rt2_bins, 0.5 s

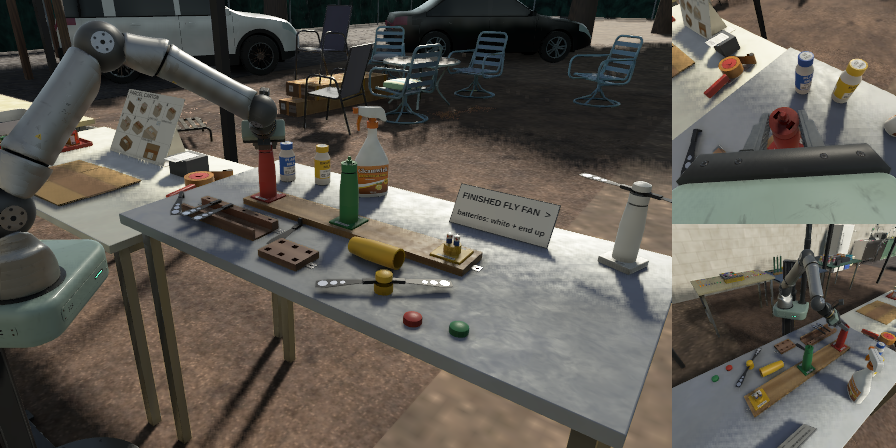R 494 489 177, -8 80 -59, 99 10 0, 38. Base. Camera 684 -920 566, 1 91 -41, 100 -1 0

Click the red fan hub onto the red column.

0 128 128 128 129 127 128 120 128 128 128
